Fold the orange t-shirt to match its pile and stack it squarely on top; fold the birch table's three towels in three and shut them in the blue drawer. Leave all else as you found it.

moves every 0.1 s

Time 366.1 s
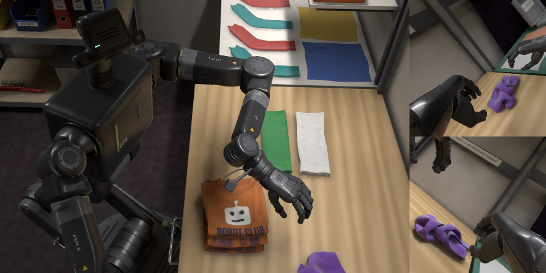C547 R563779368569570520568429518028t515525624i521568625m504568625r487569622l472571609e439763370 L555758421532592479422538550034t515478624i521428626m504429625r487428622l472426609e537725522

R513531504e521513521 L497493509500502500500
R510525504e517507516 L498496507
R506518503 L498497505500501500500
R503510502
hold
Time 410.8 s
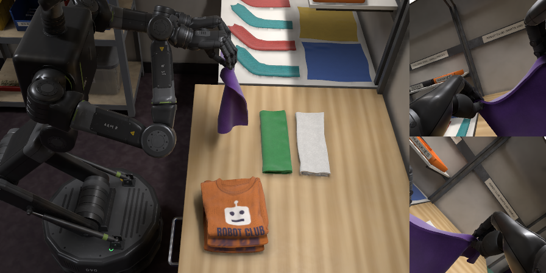C547 R516712520554583484584447511000t514536625i521551626m502552626r487547622l472549609e466741471 L516727563563573472422560481000t516460624i521450626m503454625r487453622l472451609e458756635

R492503491507494502500 L496483499513509504500e509473506
R492505492507494502500 L496483498514509504500
R493505492507494503500 L496484498514510504500
R494506493507494503500 L496485497513510505500
R495506494507495502500 L497485497513509504500
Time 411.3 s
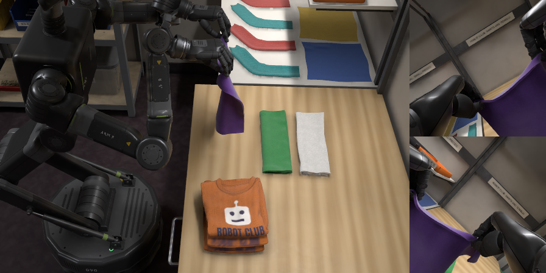C547 R513714517551586500585449513000t514536625i521551626m502551626r487547622l472549609e462748467 L514720563553583481417555508000t516459624i521450626m503454625r487453622l472451609e463743636

R496507496507497501500 L498486496512506503500
R497508497508500500500 L499487496511503502500
R498510499510504498500 L500488496510499500500
R498511500511508495500 L501489495508496498500
R498514500511511495500 L503489494507494497500
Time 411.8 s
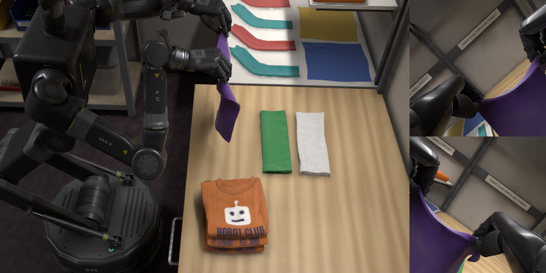C547 R512719516553584512584446503000t514536625i521551626m502552626r487547622l472549609e458757466 L514715562551586495416551520000t516459624i521450626m503454625r487453622l472451609e467733632

R498515500511511495500 L505490493507493496500
R498516501512511495500 L506490492508493496500
R498517501511511494500 L506491491508494496500
R498516502511511494500 L506491491507494497500
R498515502511511495500 L506492491507494497500
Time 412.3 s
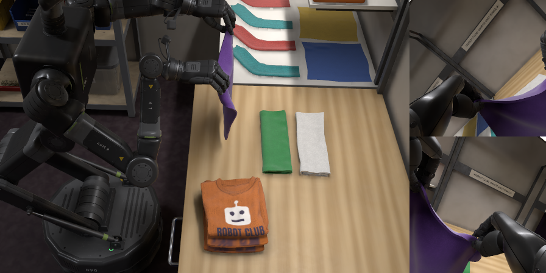C547 R512728516564575516577441476000t513536625i521551626m502552626r487547622l472549609e451770469 L518710558555582512417553517000t516459624i521449626m503454625r487453622l472451609e471725623

R498514502512511495500 L505492491507493496500
R499514502511511495500 L505493491507493496500
R499514504511511495500 L504492490507493496500
R499513505511511495500e488515512 L504492489507494496500
R499513507512511495500 L504493488507494497500
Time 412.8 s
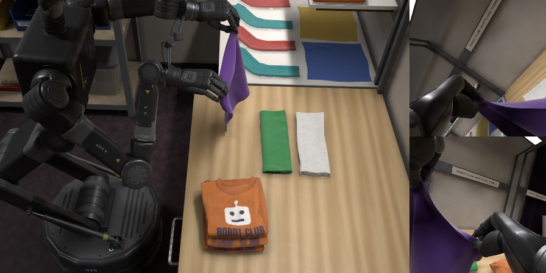C547 R512734518572567517566442452000t512536625i521551626m502552626r487547622l472549609e444779475 L521707555558577527418556515000t516459624i521449626m503454625r487453622l472451609e474719614

R499512507511511495500 L504493487508494497500
R500512508511511495500 L503494487508493496500
R500511509511511494500 L503494486507493496500
R500511509511511494500 L503495486507493496500
R500510509511511495500 L504496486507494497500
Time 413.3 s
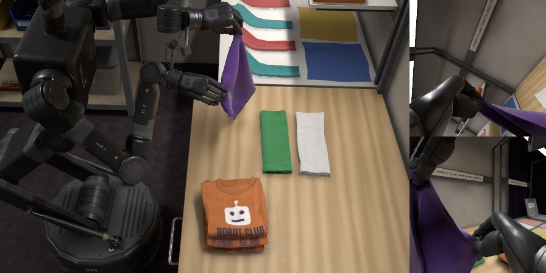C547 R513740522582556514547449428000t512537624i521551626m502553627r487547622l472549609e438785484 L524704548558568545420559513000t516459624i522449626m503454625r487453622l472451609e475713603

R500509509512511495500 L503498486507494497500e499489479
R500508510512511495500e496503519 L503499486507494497500e498486479
R500508510511511495500e501499513 L503500485507494496500e496479480
R501507510511511495500e506494510 L503500485507494496500e494475480
R502506509511511495500e509492509 L502500485507493496500e493475478
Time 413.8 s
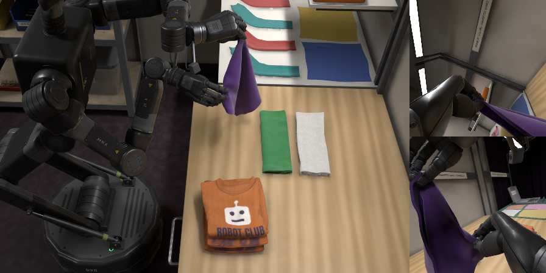C547 R513745526588547509530460413000t511537624i521551626m502554627r487547622l472549609e437786493 L526704542556560557422562512000t516458624i522449626m503454625r487453622l472451609e473704593

R502506510512511495500e510491510 L502500485507493497500e492480475
R502506511512511495500e511490511 L502500484507494497500e492486473
R502505511511511495500e512489512 L503500484507494497500e492492472
R502504511510510495500e512489512 L502500485507494497500e492497473
R501503510509509496500e511489510 L501500487506495497500e493500475
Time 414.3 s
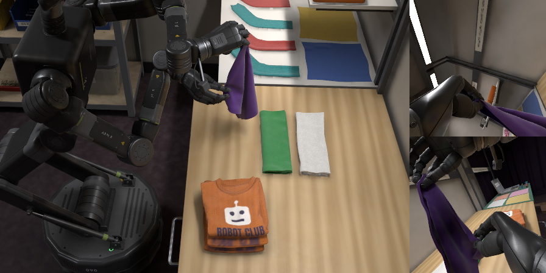C547 R515748531593537499507478403000t509538624i521550626m502555627r487547622l472549609e442781498 L527704534551548572424565511000t516458624i522449626m503454625r487453622l472451609e469698579

R501502508508507497500e509490508 L500499490505496497500
R501500506506505498500e507492506 L500499493503497498500
hold
L499499499
hold
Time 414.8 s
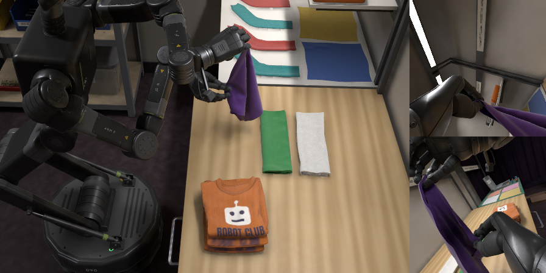C547 R516748533594534495499487401000t509538624i521550626m502555627r487548622l472549609e445778501 L528704531549543576426566510000t516458624i522449626m503454625r487453622l472451609e467698573

hold
hold
hold
hold
hold
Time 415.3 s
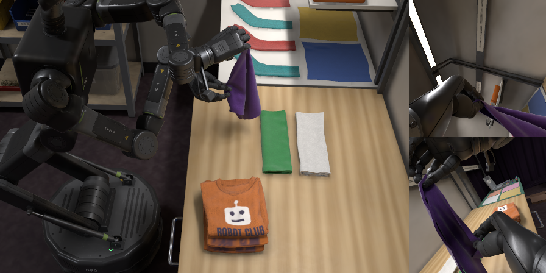C547 R516748533594534495499487401000t509538624i521550626m502555627r487548622l472549609e445778501 L528704531549543576426566510000t516458624i522449626m503454625r487453622l472451609e467698573

hold
hold
hold
hold
hold
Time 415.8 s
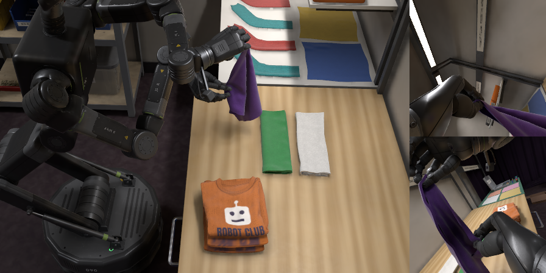C547 R516748533594535495499487401000t509538624i521550626m502555627r487548622l472549609e445778501 L528704531549543576426566510000t516458624i522449626m503454625r487453622l472451609e467698573

hold
hold
hold
hold
hold
Rt512544475
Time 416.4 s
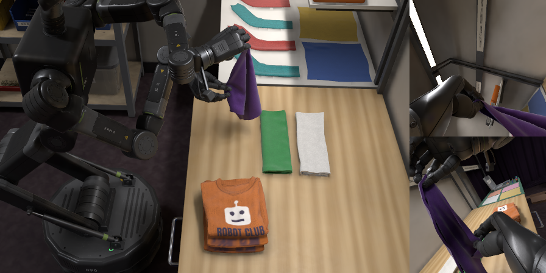C547 R516748533594535495499487401000t509538624i521550625m502555627r487548622l472549609e445778501 L528704531549543576426566510000t516458624i522449626m503454625r487453622l472451609e467698573

R498500500t511538480i497479489m503487492r500502500l500502500
Rt508516493i499497497m502500496r500508500l498511501
R497499501t506490500i500516501m501513499r500518500l498520501
R497499501t506482501i499520501m502513499r500520501l500519500
Rt506479501i499521499m501515499r501512499
